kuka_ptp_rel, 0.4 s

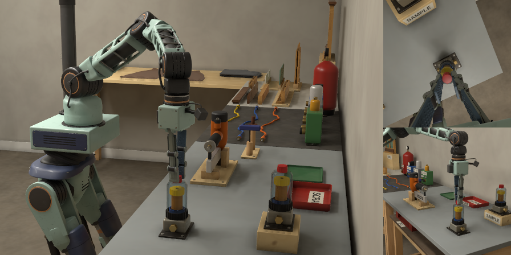R joints 20 55 -49 64 41 76 126, 486 -431 163, 1 0 -100, -19 -98 0, 24. Torso joints 399. Camera 877 -1858 636, -23 94 -23, 97 24 1

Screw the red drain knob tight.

PTP_REL {A1 -1.69, A2 2.26, A3 -5.12, A4 -0.50, A5 4.33, A6 2.18, A7 33.45}
GRIP(18.1)
